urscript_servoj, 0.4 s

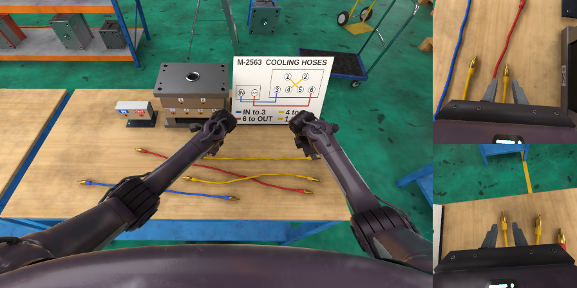R joints 23 25 -20 69 -21 -91 122, 543 -391 885, -2 -51 -86, -100 4 0, 32. L joints 35 -5 -44 53 1 -99 126, 545 60 886, 0 42 -91, 100 0 0, 32. Torso joints 869. Base. Head 0 56. Camera 128 -2 1568, 55 0 -83, 0 -100 0
servoj([0.4075, 0.4343, -0.3487, 1.2022, -0.3705, -1.5956, 2.1355]) # right
rq_move(181) # right
servoj([0.6145, -0.0930, -0.7604, 0.9291, 0.0154, -1.7248, 2.2060]) # left
rq_move(181) # left
set_torso([0.869])
set_base([0.000, 0.000, 0.0000])
set_head([0.0015, 0.9788])

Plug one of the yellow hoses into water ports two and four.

servoj([0.4126, 0.4465, -0.3701, 1.1612, -0.3645, -1.5438, 2.1266]) # right
servoj([0.6093, -0.0845, -0.7602, 0.9014, 0.0142, -1.6865, 2.1964]) # left
rq_move(195) # left
